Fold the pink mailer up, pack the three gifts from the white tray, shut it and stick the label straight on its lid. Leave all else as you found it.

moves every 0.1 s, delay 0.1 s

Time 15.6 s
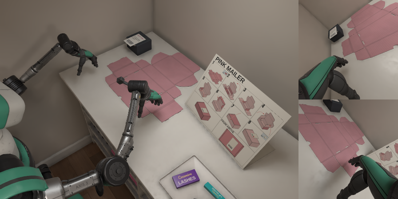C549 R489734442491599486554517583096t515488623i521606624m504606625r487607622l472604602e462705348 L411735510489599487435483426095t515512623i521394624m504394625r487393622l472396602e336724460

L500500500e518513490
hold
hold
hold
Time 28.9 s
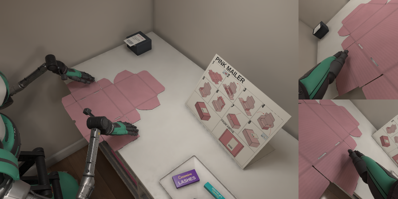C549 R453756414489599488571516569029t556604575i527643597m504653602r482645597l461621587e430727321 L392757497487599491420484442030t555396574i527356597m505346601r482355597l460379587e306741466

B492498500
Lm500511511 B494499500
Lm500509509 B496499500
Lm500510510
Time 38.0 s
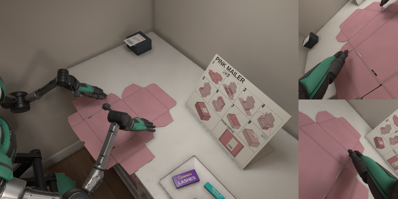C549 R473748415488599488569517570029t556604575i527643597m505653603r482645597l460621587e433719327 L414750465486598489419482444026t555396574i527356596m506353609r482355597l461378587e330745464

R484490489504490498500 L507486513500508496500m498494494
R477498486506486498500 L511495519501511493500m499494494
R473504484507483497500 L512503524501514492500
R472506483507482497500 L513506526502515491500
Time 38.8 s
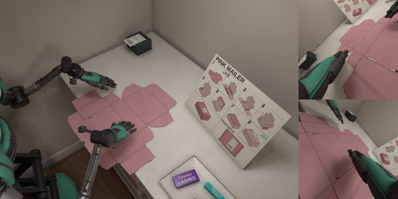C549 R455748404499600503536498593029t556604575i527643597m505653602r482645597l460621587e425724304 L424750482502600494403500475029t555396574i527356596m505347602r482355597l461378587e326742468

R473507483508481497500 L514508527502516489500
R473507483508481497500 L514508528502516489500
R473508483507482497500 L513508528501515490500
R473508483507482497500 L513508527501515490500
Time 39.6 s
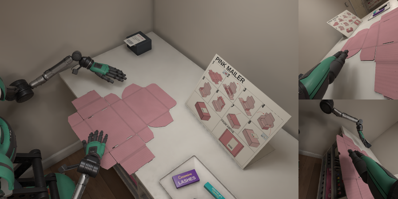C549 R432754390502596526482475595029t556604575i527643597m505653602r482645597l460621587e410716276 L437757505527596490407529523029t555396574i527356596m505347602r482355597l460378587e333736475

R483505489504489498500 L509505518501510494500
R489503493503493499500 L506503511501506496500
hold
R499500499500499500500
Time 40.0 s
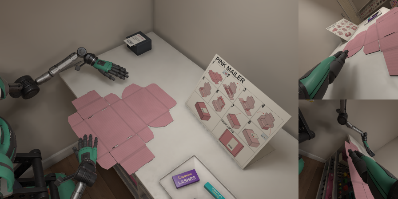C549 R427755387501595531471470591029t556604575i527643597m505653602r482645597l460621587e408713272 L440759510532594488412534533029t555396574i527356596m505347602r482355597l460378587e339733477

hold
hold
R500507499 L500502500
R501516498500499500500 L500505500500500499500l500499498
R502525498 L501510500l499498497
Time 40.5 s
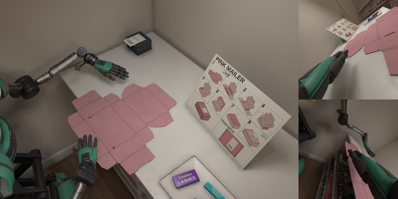C549 R427757387501595531471471591029t556604575i527643597m505653602r482645597l460621587e407714273 L440759510532594488412534533029t555396574i527356596m505347602r482355597l460378586e339734477

R503529498 L501513500499499499500l499498498
R502528498 L502515500499499499500
R501524498 L503516498499500498500
R500517500500500500500 L509513494500503498500l500499498
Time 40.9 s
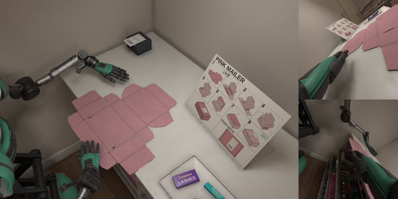C549 R428768386500595531470471591030t556604575i527643597m505654601r482645597l460621587e405718274 L441765510534593487412536532029t555396574i527356596m505347602r482355597l460377585e340735475

R500513500 L517510489500507499500l500500499
R500507500m500499502r500501499 L525505484500511500500l500501501
Rr501501499 L530503479500514500500
R500499500 L530500478500515500500
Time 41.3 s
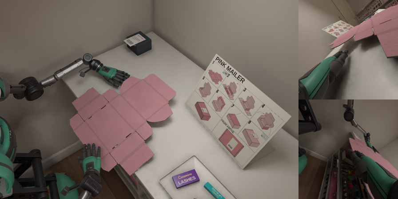C549 R428773386500595531470470591030t556604575i527643597m505654601r482646596l460621587e405720275 L447768505534593484416538540029t555396574i527356596m505347602r482355597l460377584e347733475

R501496501 L526499479500513500500
R502489503m499500500 L519499485500509500500
R502483506500502501500m499500500 L511500490500506500500
R503479511499506502500m499500500 L505499495
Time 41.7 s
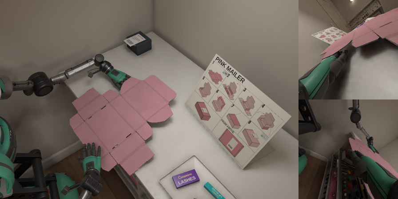C549 R428771387500595531470471591030t556604575i527643597m505654602r483647596l460621587e405720275 L458768497530593478425538554029t555396574i527356596m505347602r482355597l460377585e361725474

R503480516498509503500r499500500
R503483522496513504500 Li499501501
R504487525496516505500
R505488527496518505500l500502497
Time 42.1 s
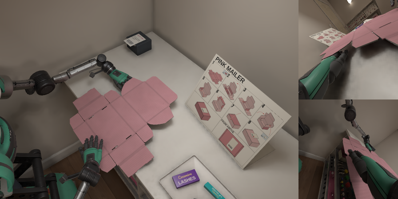C549 R429764393500596528482473594030t556604575i527643597m504654602r482647596l460622587e408721278 L459768495530593477426538556029t555396574i527356597m505347602r482355597l460377585e363723474

R504490526496518505500
R505495524497516504500
R506502520498512504500
R506511513499507502500 Li501499500
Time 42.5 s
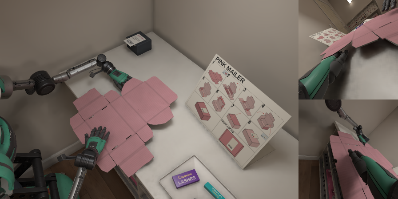C549 R431760403498597522507478597030t556604575i527643597m504654602r482647596l460621587e411729288 L459768495530593477426538556029t555396574i526357597m505347602r482355597l460377585e363723474

R505517507
R502520503500501500500
R501519501m501500500r501499502 Li500499499
R500518499m500499502r500498502 Li500500499
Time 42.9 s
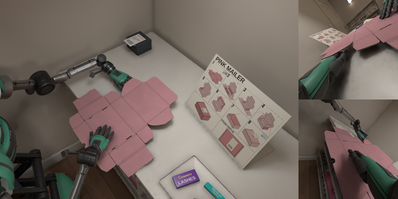C549 R433766408498597523514477596031t556604575i527643596m504657598r482648594l460621587e410733292 L459768495530593477426538556029t555396574i527356597m505347602r482355597l460377585e363723474

R500516499r500498502l500501498 Li500499498
R500513499m499495506l499501499 Li500500499
Ri499498502r500495505l499501499
Ri499498503m499494507r500495506 L501500501
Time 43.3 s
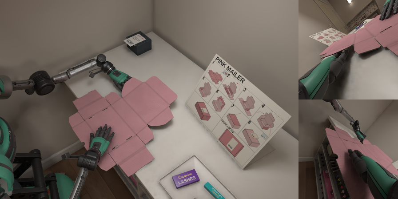C549 R434768408500596527514473595033t556604575i527646594m505658596r482649592l460623585e408733291 L459768495530593477426538556029t555396574i527356596m505347602r482355597l460377585e363723474

Rm499494507r500493508l499500499 Li500500501
Rm499493508r500493509l500500499 L501499500
Ri499496505m499493508r500492509l500500499 L503497497500501500500
Ri500496505m499492508r500492509l500500498 L505493493500502500500i500502501
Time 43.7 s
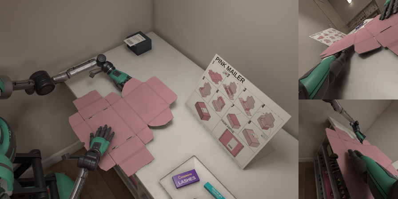C549 R434768408500596528514473595033t556604575i527646594m505657597r482648593l460623585e408733291 L459768495530593477426538556029t555396574i527356597m505347602r482355597l460377585e363723474

Ri500495505m499491508l500501497 L507485486500502500500i500503502
Ri500496505 L505478480500502500500t502500500i500501500
Ri499496505m499493506l499503494 L499473478i500498497
Rm499491508r500493508l500500499 L491471478501501501500t501500499i500497496
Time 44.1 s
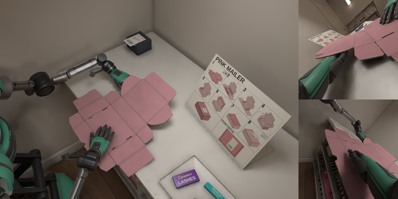C549 R434767408500596528513472595031t556604575i527644596m505657597r482648593l460623584e408733291 L461762490530593477428538558028t555396575i527359599m505347602r482355597l460377585e362725473

Ri499497503m499491510l500498503 L483472479502501503500i500498498
Rm498490511r499491511l501498503 L477475480503500506500i500499500
R500514498i500498502m498490512r499490512l500498503 L473479481505500508500t504500498
Rm498489513r499489513l501497504 L470484480507501509500t506501499
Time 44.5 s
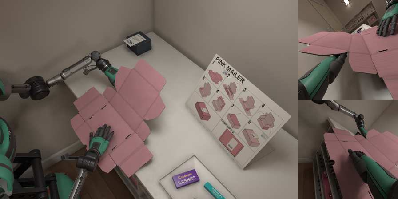C549 R434767408501596529513471595031t556604575i526642598m505657596r483650591l460624583e408733290 L454751482526594479426533559028t551395575i527356596m505347602r482355597l460377585e353731473

Rr499489513 L468489480508501510500t506501498
Rm498488513r499488513l500499502 L468494480508501510500
Ri500498502m498488513r499487514l500499502 L469501481506501509500t507502498
Rm498488513r500487514 L471507481504501507500t506501499
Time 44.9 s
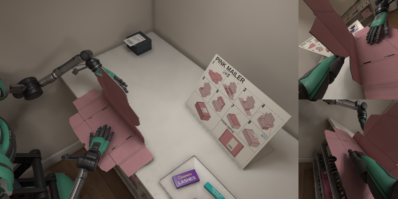C549 R434767408501596528513472595031t556604575i527644596m504656598r482647595l460622586e408733291 L441746475514599490423517561028t552395574i527356597m505347602r482355597l460377585e343734475

Rr500487513l500500499 L476511483503501504500t505501500
Rm499488513r501487513 L482513486
Rm499489512r501488512 L486513490t506503501
Rm499489512r501488512 L490512493
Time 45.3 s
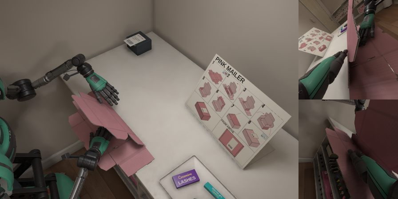C549 R434767408500596528513472595030t556604575i527644596m504655600r482645597l460622586e408733291 L430750468507600495422509562028t554395573i527356597m505347602r482355597l460377585e334737475

Rm499488513 L495507496
Ri500497504l500500501 L501502500t506504502
Rm499487513 L510494507t507504502
Rm499488512 L518487513500501500500t507504502
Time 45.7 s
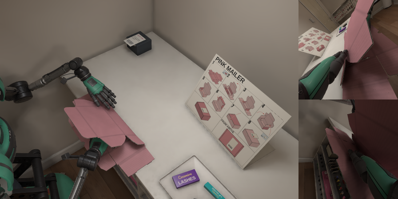C549 R434767408500596528513472595030t556604575i527644597m504655600r482645597l460623585e408733291 L427752466507600494422510562028t554395573i527356597m505347602r482355597l460377585e331738474

Ri500498502m500487513r501488511 L525485518499501498500
Rl500500499 L530488520497500495500t504502501
Rm500487513 L533494521495500493500t502502501
Ri500497503m500486513r502488511 L533499522494500491500t500501500
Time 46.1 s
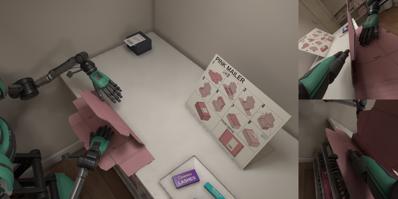C549 R434767408500596528513472595030t556604575i527643597m504655601r482645597l460622586e408733291 L438747473511599491423515562032t561399575i527356597m505347602r482355597l460377585e343734476

L529503524494500492500
Rm500486514 L522504527496499494500
R499513496l500500501 L506499531501499500500t496497500
R499511496i500498502m499486514r501489511 L490492536505498505500t497498499
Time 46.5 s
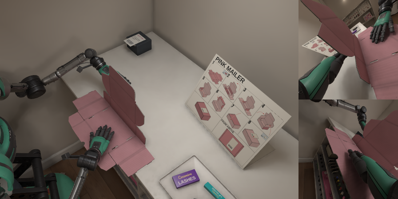C549 R434767409500596528513472595030t556604575i527643597m505654601r482644598l460622585e408733291 L448748481519597483425525561032t561399575i527356597m505347602r482355597l460377585e350731476

R499505495 L473487536506494507500t497498499
R498498495492501503500 L464486532505491507500
R498489495493502503500m499486513 L464488522502488506500
R498482495i500501499 L471489513497487504500
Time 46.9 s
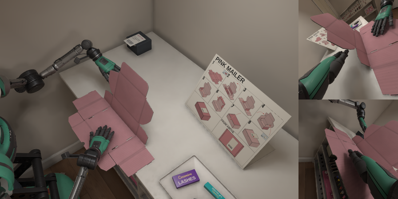C549 R434765408500596526514474596028t556604575i527641599m504652604r483642601l460622586e409733291 L439744496512599491419515557029t557396574i527356597m505347602r482355597l460377585e345727481

R497477494496501501500i500502498m500489509r501496503l500500499 L486493503491488501500t499500500
R495474495r500503497 L499495497487489499500
R496473496m501510491r499510491 L508497493485490499500
R498476497498499500500m500514488r499509491 L510498493484490499500
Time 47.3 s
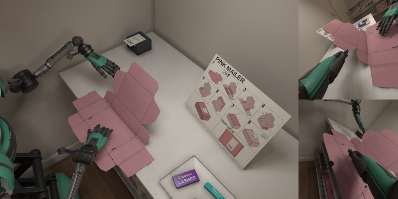C549 R432755406499597522516478596022t556604575i527643597m504638616r483636606l460622585e412730291 L432740498513597480409519538029t555396574i527356597m505347602r482355597l460377585e338729481

R503480500498496500500m500513488r499507493 L511498492483489498500
R509485503498494499500m500506494l500500501 L510498491482489498500e506511487
R514488505497493498500 L511498491482490498500
R517491506497492497500 L511498492482490498500
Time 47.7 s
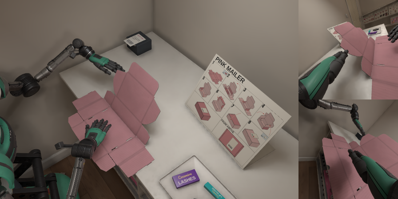C549 R433748406499598520511480597029t556604574i527643597m504653603r482645598l460623585e415728293 L436739494518591462406527520029t555396574i527356597m505347602r482355597l460377585e340732478

R519492507497492497500 L510499492483489498500
R519492507497492497500 L510499492483489498500
R519492507496492497500l500500499 L510498491482489498500
R518492507496491497500 L510498491482489498500
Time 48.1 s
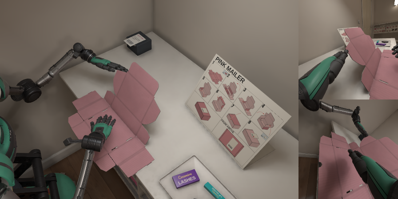C549 R442744408501599515498485599029t556604574i527643597m504654602r482645597l460622586e423725301 L442737489529577442405532496029t555396574i527356597m505347602r482355597l460377585e342738471

R518492507497491497500 L510498491482489497500
R519492507497492497500 L510499490483489497500
R519492507497492497500 L510499490483489498500
R518492507497492497500l500500501 L510499490482490498500
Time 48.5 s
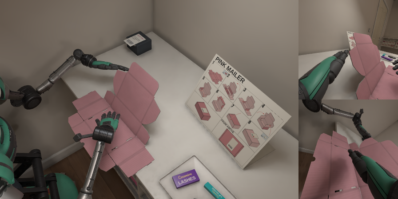C549 R449741411504599511486490599029t556604574i527643597m504654602r482645597l460622585e427723307 L446736486540561432408531475029t555396574i527356597m505347602r482355597l460377585e342741466

R518492507497492497500 L510499490482490498500
R518492507497492497500 L510499489483490498500
R518492506497492497500 L510498490485490498500
R516493506497492498500 L509499491486491498500e497508484
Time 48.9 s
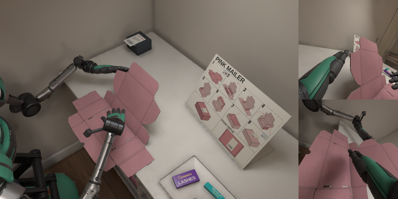C549 R457738414507600506473496596029t556604574i527643597m504654602r482645597l460623586e433718317 L451735481553540425415523453029t555396574i527356597m505347602r482355597l460377585e342747455

R512494505498494498500l500500499 L506499493489493499500e494505491
R508496503499497499500 L504500495492496499500e494503496
R504498501499499499500 L502499497e497501499
hold
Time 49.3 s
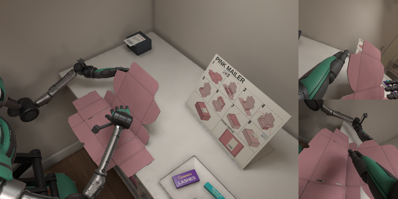C549 R462736416509600504466499594029t556604574i527643597m504654602r482645597l460622585e434716321 L454734478560528425420517443029t555396574i527356597m505347602r482355597l460377585e340748453

hold
hold
Rl500500501
hold
hold
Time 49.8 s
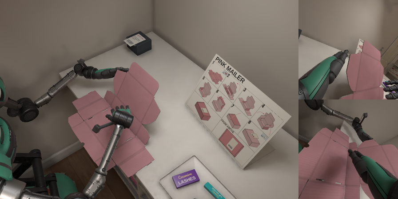C549 R462736416509600504466500594029t556604574i527643597m504654602r482645597l460623585e435716321 L454734478560528425420517443029t555396574i527356597m505347602r482355597l460377585e340748453

L500500499
hold
Rl500500499
hold
B500499501
B496494510
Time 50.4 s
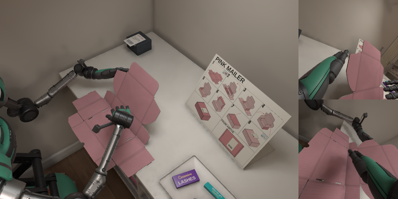C549 R462736416509600504466500594029t556604574i527643597m504654602r482645597l460622585e435716321 L454734478560528425420517443029t555396574i527356597m505347602r482355597l460377585e340748453

B490483527
B484471544
Rl500500501 B481464555
B479462559
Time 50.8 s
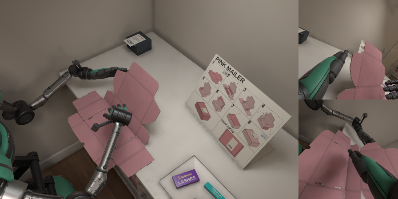C549 R457736418509600504458500591029t556604574i527643597m504654602r482645597l460623585e439716321 L443734479566528430425517436029t555396574i527356597m505347602r482355597l460377585e330748442

B481464555
B485472544
B491484527
hold
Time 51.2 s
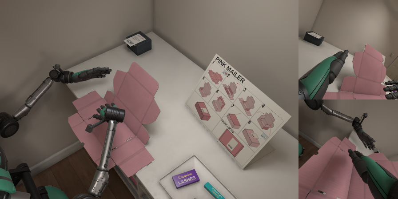C549 R448736419508599506445499584029t556604574i527643597m504654602r482645597l460623586e443716322 L426733478575528441435518426029t555396574i527356597m505347602r482355597l460377585e320749428

hold
Rl500500499
hold
hold
